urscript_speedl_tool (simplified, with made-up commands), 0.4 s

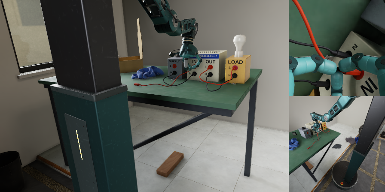R 253 228 1184, 21 93 31, 54 -37 76, 6, tips 0 -10 132, 10 6 136, -11 6 136. Base. Camera 305, -2 30 95, 100 8 0

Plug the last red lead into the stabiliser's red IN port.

speedl(in_tool([0.000, 0.000, 0.000, 0.00, 0.00, 0.00]), a=5)
rq_move(201)
set_thumb([0.000, -0.018, 0.000])
set_index([0.004, 0.003, -0.001])
set_middle([-0.005, 0.003, -0.001])
set_base([-0.001, 0.000, 0.000])
